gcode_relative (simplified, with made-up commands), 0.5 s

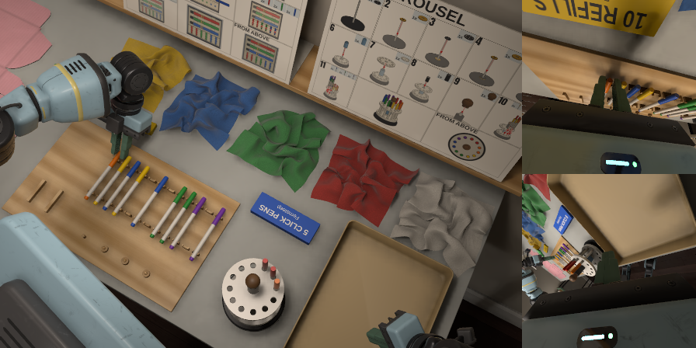R 625 -159 169, -10 51 -86, -11 -86 -50, 0. L 468 505 31, -47 -19 -86, 39 -92 -2, 14. Base. Camera 380 -150 1163, 25 33 -91, 80 -60 0

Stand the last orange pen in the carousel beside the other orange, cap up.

T1 G91 G1 X0.0 Y0.0 Z0.0 A0.0 B0.0 C0.0 S0.3
T2 G91 G1 X0.4 Y-0.4 Z-4.6 A0.0 B0.0 C0.0 S0.0
